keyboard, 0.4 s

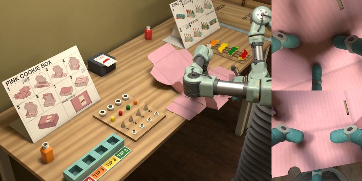R 488 1097 1510, -44 73 52, 90 34 28, 48, tips 0 -30 133, 26 15 133, -30 18 135. L 337 1113 1506, 0 100 1, -65 1 -76, 60, tips 0 37 139, 33 -19 139, -34 -20 139. Base. Camera 1123, 1 59 81, 100 -1 0

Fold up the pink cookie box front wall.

R> a28 r19 w25 k11 l9 z20 thumb 0 -14 13 index 10 6 11 middle -13 7 15 L> z10 thumb 0 2 0 index 0 0 -1 middle 1 1 0
